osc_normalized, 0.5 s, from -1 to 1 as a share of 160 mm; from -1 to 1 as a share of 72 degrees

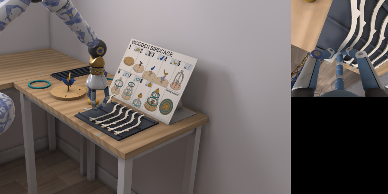R 555 -36 854, 0 1 -100, 13 -99 -1, 7, tips 0 -14 146, 9 6 145, -8 5 146. Base. Camera -170 -1206 1478, 60 70 -38, 78 -63 6

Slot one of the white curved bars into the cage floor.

[0.002, 0.025, 0.043, 0.002, -0.003, 0.003, 0.63, 0.000, 0.090, -0.085, -0.082, -0.058, -0.096, 0.089, -0.057, -0.110, 0.000, 0.000, 0.000]
